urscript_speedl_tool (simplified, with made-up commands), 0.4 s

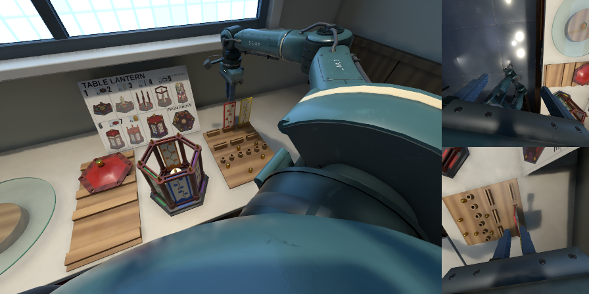R 37 391 637, 0 100 -1, -38 1 92, 20. L -422 173 -153, 1 100 0, -6 0 100, 110. Base. Head -49 48. Camera 1373, 0 74 67, 100 0 0

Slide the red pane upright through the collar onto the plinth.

right: speedl(in_tool([-0.007, 0.004, 0.001, 0.00, 0.00, 0.00]), a=5)
right: rq_move(209)
left: speedl(in_tool([0.000, 0.000, 0.000, 0.00, 0.00, 0.00]), a=5)
left: rq_move(0)
set_base([0.000, 0.000, 0.000])
set_head([0.00, 0.00])
